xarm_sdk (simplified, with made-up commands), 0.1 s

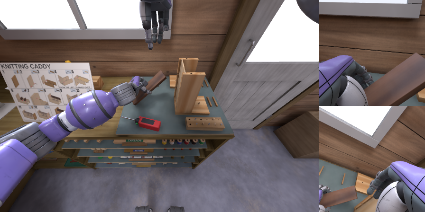R 532 17 383, -1 0 -100, 95 -32 -1, 40, tips 15 19 124, 24 74 125, 6 74 125, -10 40 66. L 626 67 121, 43 -50 -76, -88 -43 -22, 48, tips 15 -14 124, 21 -77 125, 4 -77 125, -12 -77 122. Base. Head 0 49. Camera 161 0 501, 66 0 -75, 0 -100 0
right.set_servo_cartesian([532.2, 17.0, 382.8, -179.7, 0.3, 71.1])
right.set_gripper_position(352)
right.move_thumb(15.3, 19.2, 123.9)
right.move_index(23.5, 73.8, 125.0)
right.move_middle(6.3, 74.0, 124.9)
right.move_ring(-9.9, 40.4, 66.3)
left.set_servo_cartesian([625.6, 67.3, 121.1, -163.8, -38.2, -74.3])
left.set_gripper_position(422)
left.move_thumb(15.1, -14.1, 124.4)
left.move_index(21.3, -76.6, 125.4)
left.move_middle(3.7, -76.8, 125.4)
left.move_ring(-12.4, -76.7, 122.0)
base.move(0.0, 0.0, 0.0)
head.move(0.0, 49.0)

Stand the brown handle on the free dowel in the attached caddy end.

right.set_servo_cartesian([544.3, 54.0, 389.8, -180.1, 0.1, 63.6])
right.set_gripper_position(357)
right.move_thumb(15.4, 19.5, 123.7)
right.move_index(23.5, 74.1, 124.8)
right.move_middle(6.3, 74.8, 125.0)
right.move_ring(-9.9, 40.5, 66.6)
left.set_servo_cartesian([612.0, 66.5, 133.7, -161.4, -46.0, -71.9])
left.set_gripper_position(292)
left.move_thumb(16.4, -53.2, 112.5)
left.move_index(20.1, -53.9, 119.6)
left.move_middle(4.0, -64.2, 122.3)
left.move_ring(-11.8, -70.6, 121.1)
base.move(0.0, -0.2, 0.0)
head.move(-0.1, 48.8)
